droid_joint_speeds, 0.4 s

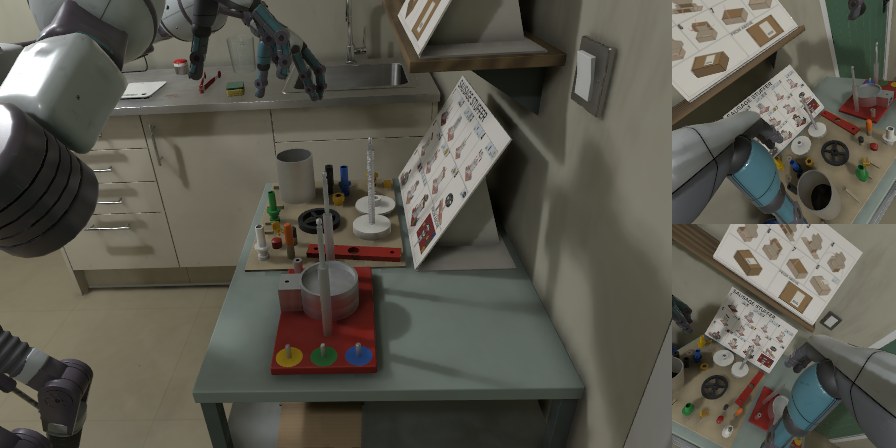R joints 120 18 -58 107 60 -115 73, 676 73 1244, 0 0 -100, 100 0 0, 119, tips 21 -14 152, 30 130 154, 6 130 155. L joints 114 75 -67 109 87 -69 16, 703 386 1116, 0 -6 -100, -94 33 -2, 119, tips 21 14 152, 30 -130 154, 6 -130 154. Torso joints 408. Base. Camera 875 -734 1419, -6 86 -51, 100 4 -6

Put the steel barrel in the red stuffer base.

[0.01, 0.00, 0.00, 0.00, 0.00, 0.00, 0.00, 0.00, 0.000, 0.000, 0.000, 0.000, 0.000, 0.000, 0.000, 0.000, 0.000, 0.35, -0.02, -0.47, 0.01, -0.02, 0.13, 0.02, 0.00, 0.000, 0.000, 0.000, 0.000, 0.000, 0.000, 0.000, 0.000, 0.000, -0.004, 0.000, 0.000, 0.000]
